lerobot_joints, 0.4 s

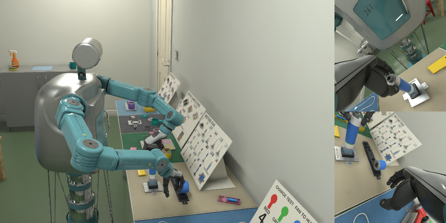R joints 73 68 -87 100 89 -38 -17, 481 -301 133, 0 0 -100, 71 70 0, 44, tips 15 17 124, 23 76 125, 6 76 125. L joints 84 -5 -90 59 116 -91 -99, 386 -69 181, 0 0 -100, 95 30 1, 32, tips 14 -24 124, 23 -70 126, 5 -70 125. Torso joints 362. Base. Camera 440 -1494 920, 1 94 -34, 100 0 2
{"right_j1.pos": 72.9, "right_j2.pos": 67.9, "right_j3.pos": -87.4, "right_j4.pos": 100.4, "right_j5.pos": 88.6, "right_j6.pos": -38.2, "right_j7.pos": -16.6, "right_grip.pos": 46, "right_thumb_x.pos": 15.1, "right_thumb_y.pos": 16.9, "right_thumb_z.pos": 124.2, "right_index_x.pos": 23.5, "right_index_y.pos": 76.2, "right_index_z.pos": 125.3, "right_middle_x.pos": 6.3, "right_middle_y.pos": 76.3, "right_middle_z.pos": 125.3, "left_j1.pos": 84.0, "left_j2.pos": -5.1, "left_j3.pos": -90.0, "left_j4.pos": 58.6, "left_j5.pos": 116.4, "left_j6.pos": -91.0, "left_j7.pos": -99.3, "left_grip.pos": 33, "left_thumb_x.pos": 14.2, "left_thumb_y.pos": -23.7, "left_thumb_z.pos": 124.2, "left_index_x.pos": 23.4, "left_index_y.pos": -70.4, "left_index_z.pos": 125.5, "left_middle_x.pos": 5.3, "left_middle_y.pos": -70.2, "left_middle_z.pos": 125.3, "t1.pos": 362.4, "forward.pos": 0.0, "left.pos": 0.0, "turn_left.pos": 0.0}

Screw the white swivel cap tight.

{"right_j1.pos": 72.8, "right_j2.pos": 67.9, "right_j3.pos": -87.4, "right_j4.pos": 100.2, "right_j5.pos": 88.7, "right_j6.pos": -38.1, "right_j7.pos": -16.7, "right_grip.pos": 46, "right_thumb_x.pos": 15.2, "right_thumb_y.pos": 16.4, "right_thumb_z.pos": 124.2, "right_index_x.pos": 23.7, "right_index_y.pos": 76.7, "right_index_z.pos": 125.3, "right_middle_x.pos": 6.3, "right_middle_y.pos": 75.5, "right_middle_z.pos": 125.2, "left_j1.pos": 84.3, "left_j2.pos": 11.3, "left_j3.pos": -92.0, "left_j4.pos": 84.5, "left_j5.pos": 109.4, "left_j6.pos": -60.9, "left_j7.pos": -54.7, "left_grip.pos": 42, "left_thumb_x.pos": 15.2, "left_thumb_y.pos": -18.6, "left_thumb_z.pos": 124.2, "left_index_x.pos": 23.4, "left_index_y.pos": -74.2, "left_index_z.pos": 125.6, "left_middle_x.pos": 6.3, "left_middle_y.pos": -74.1, "left_middle_z.pos": 125.3, "t1.pos": 363.0, "forward.pos": 0.0, "left.pos": 0.0, "turn_left.pos": 0.0}
